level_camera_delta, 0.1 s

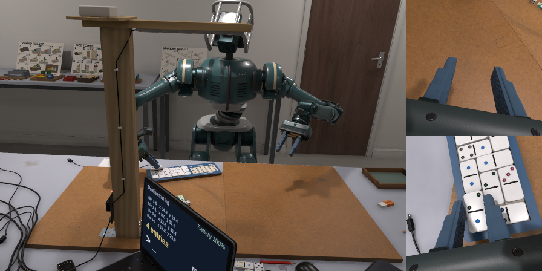R -176 599 1218, 62 76 18, 28 0 -96, 24. L 326 491 1143, -49 65 -58, -77 0 64, 44. Base. Camera 646, 1 36 93, 100 -3 0

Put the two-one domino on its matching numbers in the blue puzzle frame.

R501504501500498500496 L500500500500500500500
